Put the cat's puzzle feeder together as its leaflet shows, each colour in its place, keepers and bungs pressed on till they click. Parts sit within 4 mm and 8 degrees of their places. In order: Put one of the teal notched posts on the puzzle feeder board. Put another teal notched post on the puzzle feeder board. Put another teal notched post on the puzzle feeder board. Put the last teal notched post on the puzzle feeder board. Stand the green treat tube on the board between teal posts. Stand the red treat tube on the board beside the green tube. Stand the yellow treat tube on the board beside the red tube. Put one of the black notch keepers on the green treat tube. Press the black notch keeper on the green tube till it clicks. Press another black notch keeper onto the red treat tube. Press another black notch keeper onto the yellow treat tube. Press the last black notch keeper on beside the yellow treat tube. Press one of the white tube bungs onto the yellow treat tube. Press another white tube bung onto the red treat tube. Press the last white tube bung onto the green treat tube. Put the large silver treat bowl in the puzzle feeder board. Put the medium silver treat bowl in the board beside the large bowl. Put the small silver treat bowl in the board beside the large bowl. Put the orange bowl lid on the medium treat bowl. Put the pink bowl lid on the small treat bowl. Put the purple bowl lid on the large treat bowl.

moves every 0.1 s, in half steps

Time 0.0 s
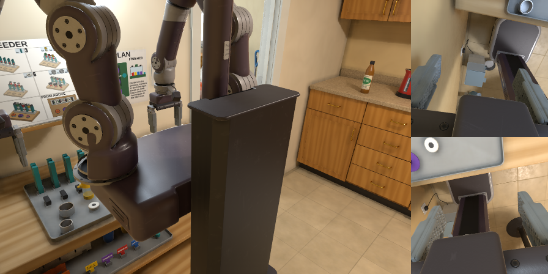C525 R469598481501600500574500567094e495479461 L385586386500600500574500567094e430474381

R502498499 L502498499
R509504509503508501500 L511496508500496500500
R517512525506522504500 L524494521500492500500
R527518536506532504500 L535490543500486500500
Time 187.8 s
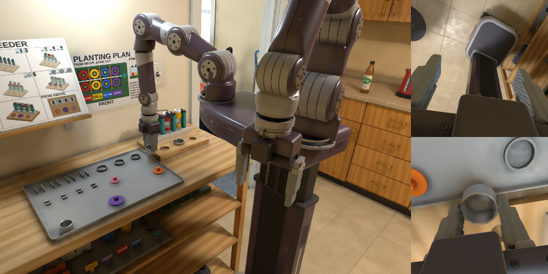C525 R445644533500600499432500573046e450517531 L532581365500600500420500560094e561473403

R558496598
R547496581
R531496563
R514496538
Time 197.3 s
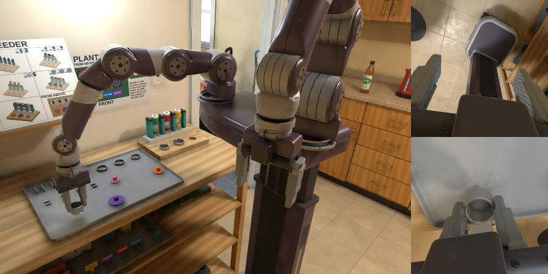C525 R402647433499600499573501568036e440533454 L532581364500600500420500560094e561473404

R532470609
R533472606
R536474607
R538476608
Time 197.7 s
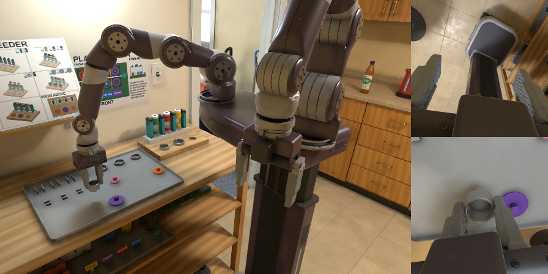C525 R409641458499600499573501568036e438521467 L532581365500600500420500560094e561473404

R542480606
R547484608
R553490606
R556494604502502499500
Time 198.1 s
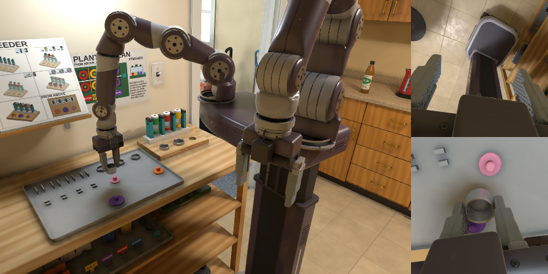C525 R418638480500600499573501568036e438513483 L532581365500600500420500560094e561473403

R557498601
R557500601
R560500602502500499500
R562500601
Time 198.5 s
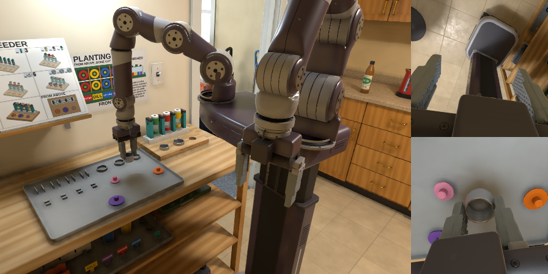C525 R430637502500600500574500567036e441511500 L532581365500600500420500560094e561473403

R561500599
R562500601500500500500
R559500600e536500598 Le500502500
R557498601e544500592
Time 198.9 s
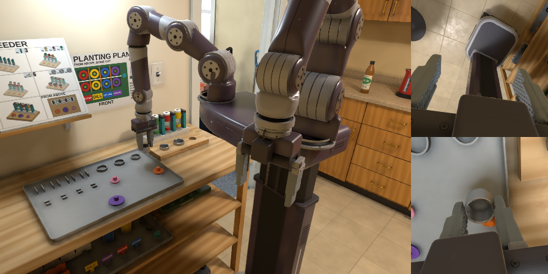C525 R442638523500600499574501568036e448511520 L532581365500600500420500560094e561473403

R555498602e553500588
R558498603502500499500e559502582
R561502599
R564502598
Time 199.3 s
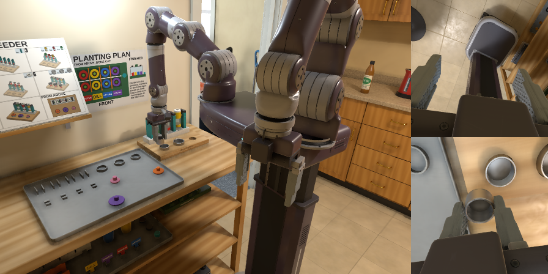C525 R455638543500600500574501568036e460511539 L532581365500600500420500560094e561473403

R568504596
R571506594
R575510592
R576510590
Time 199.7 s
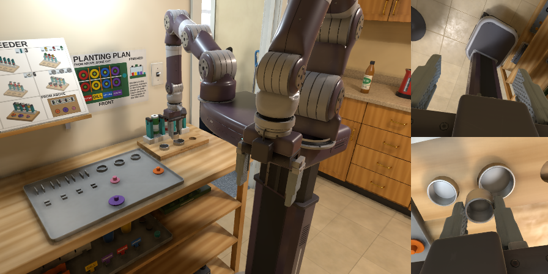C525 R470640561500600500574500568036e475514552 L532581365500600500420500560094e561473403

R577512587
R578512580
R568512564502500499500
R551508548
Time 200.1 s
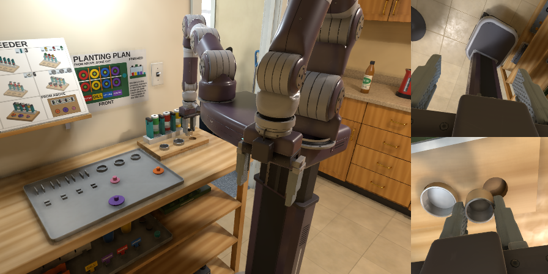C525 R485643578499600499574501568036e490518561 L532581365500600500420500560094e561473403

R527504527
hold
hold
R499498498
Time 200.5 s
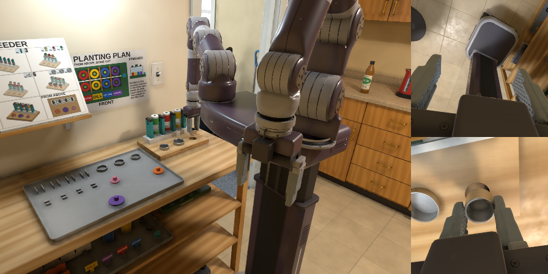C525 R488644581500600500574500568036e493520562 L532581365500600500420500560094e561473403

hold
hold
R501498497
R500498496
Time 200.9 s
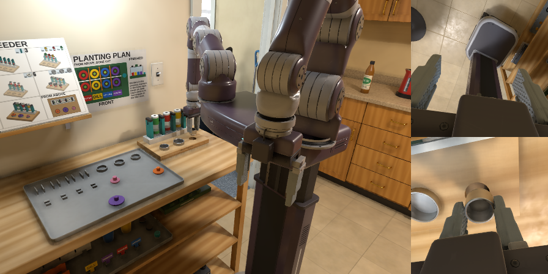C525 R488644581500600500574500568036e493520562 L532581365500600500420500560094e561473403

hold
hold
hold
R499514494503500501500
R498530492
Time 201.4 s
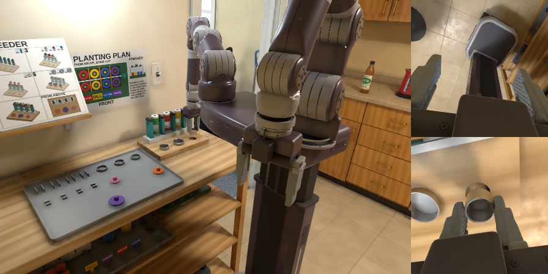C525 R488645581500600500574500568036e493521562 L532581365500600500420500560094e561473403

R499532494503500501500
R500526496
R500514496
hold
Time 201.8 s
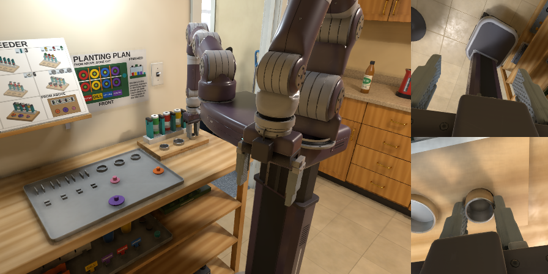C525 R488651580499600501574500568036e493526564 L532581365500600500420500560094e561473403

hold
hold
hold
R502504499
R502510499
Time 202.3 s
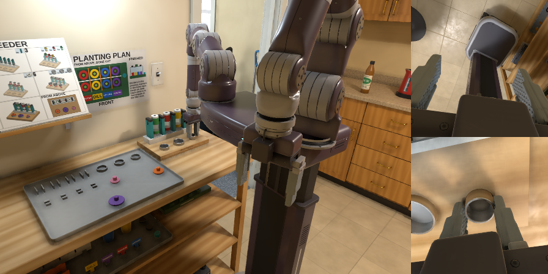C525 R488652580499600501574500568036e493526564 L532581365500600500420500560094e561473403

R501510497
R500506496500500500515
R499500498500500500514
R499498498
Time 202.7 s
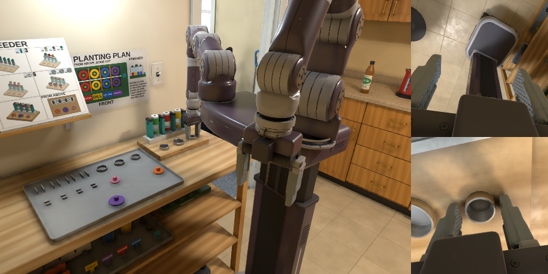C525 R488653580499600501574500568050e492528564 L532581365500600500420500560094e561473403

hold
R501494497
R499476494502502499500
R494462483500506500500
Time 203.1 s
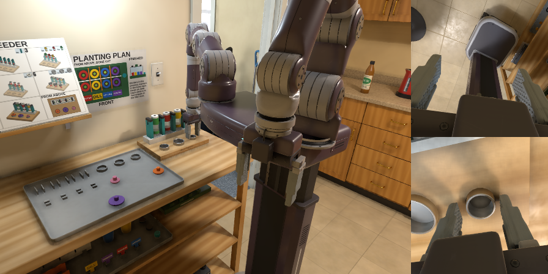C525 R488651580500600502574499567050e492526564 L532581365500600500420500560094e561473403

R480470456500518500500
R468486427500530500500
R460496411500534500500
R457496410500536500500
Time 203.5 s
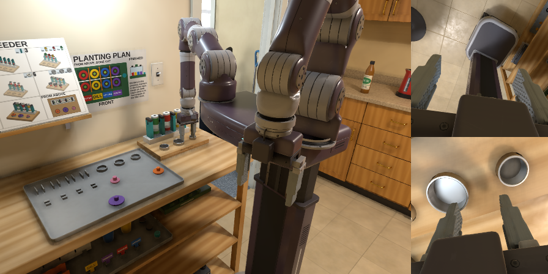C525 R481647565500600502587499550050e485521559 L532581365500600500420500560094e561473403

R457496410498538501500
R459498409498538501484
R460498406498538501500
R460498406498536501500
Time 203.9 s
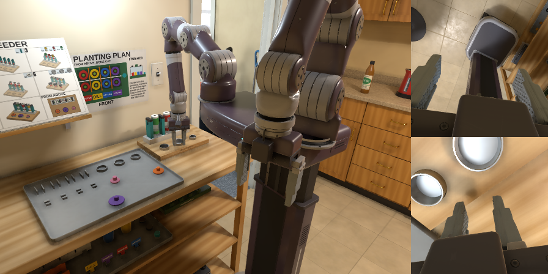C525 R472647546501600502597499524034e470520551 L532581365500600500420500560094e561473403

R458498407497536504500
R459498409497536504500
R459498409499536503500
R458498407498538501500
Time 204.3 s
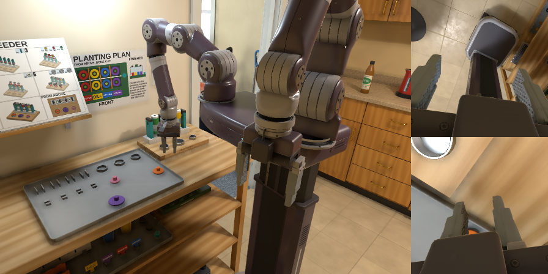C525 R465647529501600501600499501034e455521537 L532581365500600500420500560094e561473403

R458498407496538502500
R460498411497536504500
R466498423497530504500
R476498443498522501500
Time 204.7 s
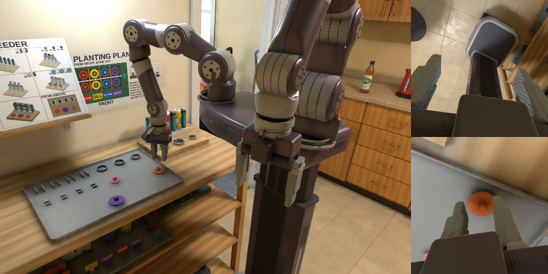C525 R456647510500600501596500473034e443521517 L532581365500600500420500560094e561473403

R487500469498512501500
R496500488
hold
hold
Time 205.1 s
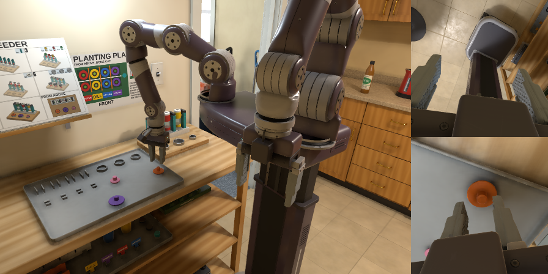C525 R455647507500600501595500470034e441521512 L532581365500600500420500560094e561473403

hold
hold
R502516495500502500500
R503534492
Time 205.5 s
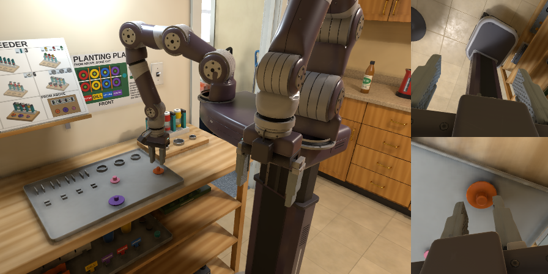C525 R455649507500600500595500469034e440523512 L532581365500600500420500560094e561473403

R503538492
R503534496
R504522498
R502508499499500503500
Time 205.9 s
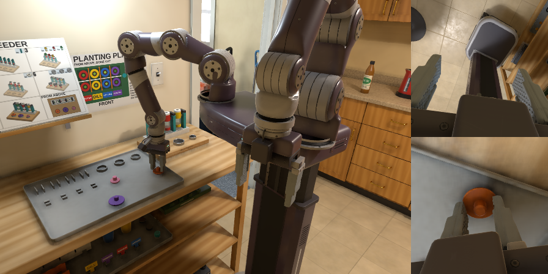C525 R455656506500600500595500469034e439531511 L532581365500600500420500560094e561473403

hold
hold
hold
R502500499500500500466
hold
